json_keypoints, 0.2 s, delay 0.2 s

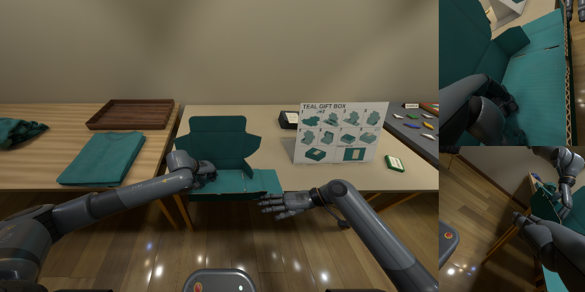R 356 -261 767, 2 16 -99, 10 98 16, 28, tips 58 103 74, 33 142 96, 6 153 102, -22 144 97. L 485 54 800, -2 4 -100, -66 75 5, 30, tips 17 -24 124, 26 -70 125, 6 -70 124, -15 -70 121. Base. Head 0 45. Camera 127 1 1380, 71 0 -71, 0 -100 0
{"right": {"points": [354.0, -279.9, 885.0, 353.6, -284.2, 762.7, 358.5, -237.2, 770.4], "thumb": [57.9, 103.2, 74.2], "index": [33.3, 142.4, 96.1], "middle": [5.6, 152.9, 101.6], "ring": [-21.8, 143.7, 97.2]}, "left": {"points": [488.0, 49.1, 919.9, 468.6, 72.4, 801.2, 501.7, 35.2, 798.9], "thumb": [17.1, -23.9, 123.7], "index": [25.6, -70.0, 124.6], "middle": [5.6, -70.5, 124.4], "ring": [-14.7, -70.3, 121.3]}, "base": [0.0, 0.0, 0.000], "head": [-0.001, 0.786]}

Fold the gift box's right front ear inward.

{"right": {"points": [452.8, -287.0, 896.7, 452.7, -294.6, 774.6, 451.2, -247.1, 781.0], "thumb": [57.9, 103.7, 74.4], "index": [33.4, 142.4, 96.0], "middle": [5.6, 152.4, 101.0], "ring": [-22.0, 144.0, 97.1]}, "left": {"points": [489.7, 47.6, 906.8, 465.7, 76.2, 789.2, 503.9, 33.8, 785.1], "thumb": [17.2, -23.8, 123.8], "index": [26.6, -85.5, 126.3], "middle": [5.6, -69.7, 124.9], "ring": [-14.9, -70.2, 121.4]}, "base": [-0.1, 0.0, 0.000]}
